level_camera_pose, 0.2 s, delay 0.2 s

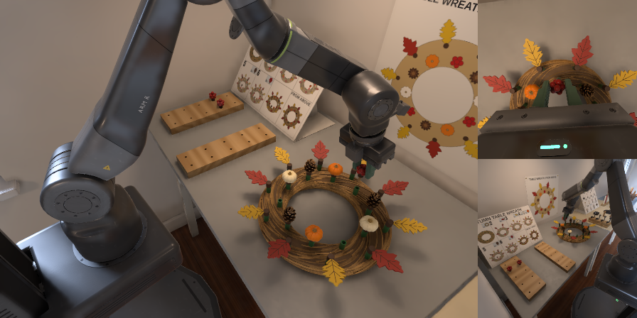R 286 499 500, 23 96 15, 52 0 -86, 29. Base. Camera 618, -2 67 74, 100 3 0
R571625375523596515552500414029 B500500500

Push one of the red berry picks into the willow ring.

R572629374524596514552500414000
